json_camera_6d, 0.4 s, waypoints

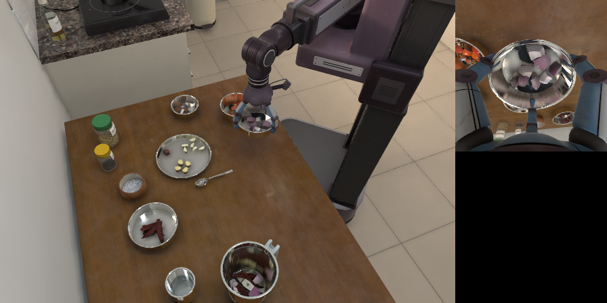R 95 -104 1126, 5 64 77, -25 75 -61, 115, tips 0 -63 147, 55 33 147, -58 37 147. Camera 1756, -1 -61 -80
{"arm": {"position": [0.095, -0.104, 1.126], "rotation": [0.967, 0.161, -0.196, -0.249, 0.753, -0.609], "gripper": 0.115, "thumb": [0.000, -0.063, 0.147], "index": [0.055, 0.033, 0.147], "middle": [-0.058, 0.037, 0.147]}}

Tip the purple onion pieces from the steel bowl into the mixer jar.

{"arm": {"position": [0.101, -0.031, 1.055], "rotation": [0.932, -0.004, -0.362, -0.269, 0.661, -0.700], "gripper": 0.100, "thumb": [0.001, -0.034, 0.147], "index": [0.005, 0.010, 0.138], "middle": [-0.009, 0.013, 0.142]}}
